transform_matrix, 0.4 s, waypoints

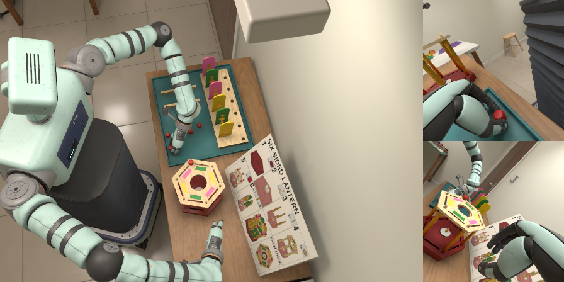R 584 -162 200, -3 32 -95, 7 94 32, 25, tips 13 21 104, 18 58 105, 3 59 105. L 335 155 22, -36 -10 -93, -26 97 0, 8, tips 13 -24 105, 13 -51 105, 5 -36 62. Base. Camera 601 -368 1439, -7 38 -92, 97 23 2
right matrix: -0.997 0.073 -0.026 0.584 0.061 0.944 0.323 -0.162 0.048 0.321 -0.946 0.200; gripper: 0.025; thumb: 0.013 0.021 0.104; index: 0.018 0.058 0.105; middle: 0.003 0.059 0.105
left matrix: -0.895 -0.261 -0.361 0.335 -0.241 0.965 -0.100 0.155 0.375 -0.003 -0.927 0.022; gripper: 0.008; thumb: 0.013 -0.024 0.105; index: 0.013 -0.051 0.105; middle: 0.005 -0.036 0.062
base: 0.000 0.000 0.000

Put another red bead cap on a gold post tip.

right matrix: -0.997 0.073 -0.026 0.584 0.061 0.944 0.324 -0.161 0.048 0.321 -0.946 0.200; middle: 0.004 0.059 0.105
left matrix: -0.895 -0.261 -0.361 0.335 -0.241 0.965 -0.100 0.156 0.374 -0.003 -0.927 0.034; gripper: 0.000; thumb: 0.013 -0.028 0.104; index: 0.013 -0.049 0.104; middle: 0.005 -0.037 0.058
